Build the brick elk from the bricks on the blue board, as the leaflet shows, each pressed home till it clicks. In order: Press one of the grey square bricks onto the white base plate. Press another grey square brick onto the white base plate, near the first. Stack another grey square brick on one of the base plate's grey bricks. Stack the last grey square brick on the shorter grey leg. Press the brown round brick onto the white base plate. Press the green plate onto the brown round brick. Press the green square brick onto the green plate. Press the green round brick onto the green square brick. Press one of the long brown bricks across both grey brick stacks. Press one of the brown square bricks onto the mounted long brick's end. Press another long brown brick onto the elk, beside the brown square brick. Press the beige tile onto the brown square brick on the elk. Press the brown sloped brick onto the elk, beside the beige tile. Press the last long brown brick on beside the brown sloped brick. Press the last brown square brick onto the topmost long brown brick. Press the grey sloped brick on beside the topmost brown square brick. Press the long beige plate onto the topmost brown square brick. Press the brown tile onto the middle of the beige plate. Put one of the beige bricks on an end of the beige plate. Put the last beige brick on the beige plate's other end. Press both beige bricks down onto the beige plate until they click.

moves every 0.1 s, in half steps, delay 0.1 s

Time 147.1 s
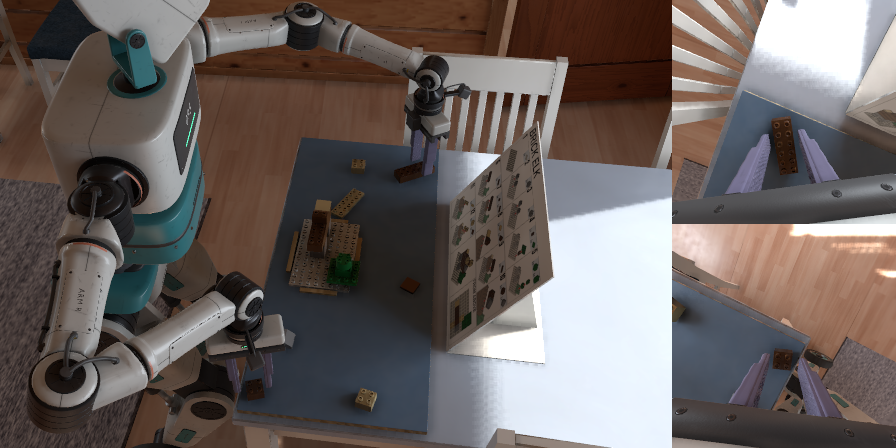C547 R462796427500600501402500482046e411711374 L553798579500600500541500409046e483717603

L500510500
L500510500
L500510500
L500508500
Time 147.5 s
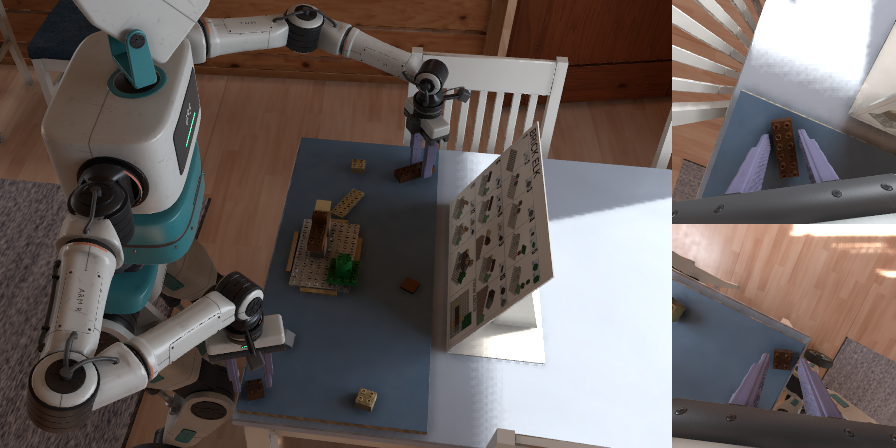C547 R462796427500600501402500482046e411711374 L553800579500600500541500409046e483718602

hold
hold
L500500500500500500460
L500500500500500500460
L500500500500500500460
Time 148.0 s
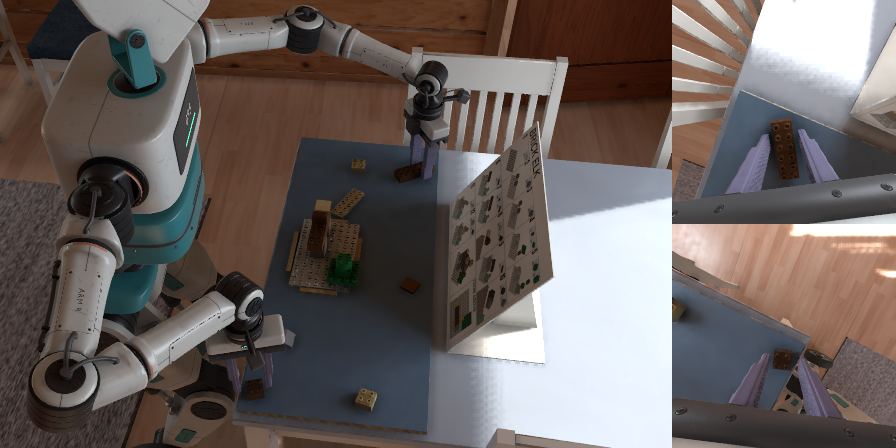C547 R462796427500600501402500482046e411711374 L553801579500600500541500409044e483718602

L500500500500500500466
hold
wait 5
L498484499
L494468494500498500500
